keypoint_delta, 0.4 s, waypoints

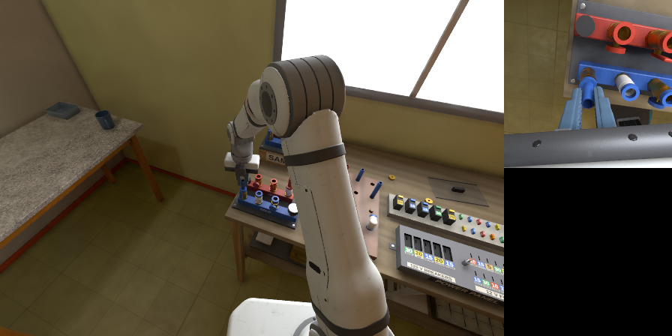R -32 636 545, 0 100 -1, 99 0 -14, 14. Base. Camera 743, 0 72 70, 100 0 0

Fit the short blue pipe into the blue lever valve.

R500513499514500500486501504 B500500499
